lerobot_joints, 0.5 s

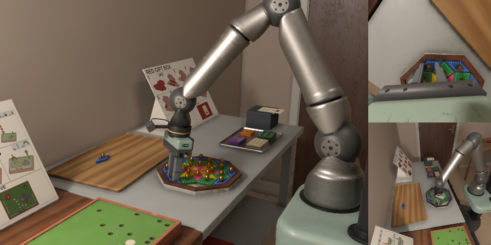R joints 9 23 24 121 -9 33 -32, 471 104 34, 7 10 -99, 78 -62 -1, 26. Torso joints 408. Camera -93 1085 526, 46 -84 -28, -88 -48 1
{"j1.pos": 9.3, "j2.pos": 23.1, "j3.pos": 24.0, "j4.pos": 120.9, "j5.pos": -8.7, "j6.pos": 33.0, "j7.pos": -31.8, "grip.pos": 24, "t1.pos": 407.8}

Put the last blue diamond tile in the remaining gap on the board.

{"j1.pos": 10.2, "j2.pos": 21.2, "j3.pos": 24.9, "j4.pos": 120.0, "j5.pos": -7.4, "j6.pos": 35.7, "j7.pos": -32.8, "grip.pos": 24, "t1.pos": 407.8}
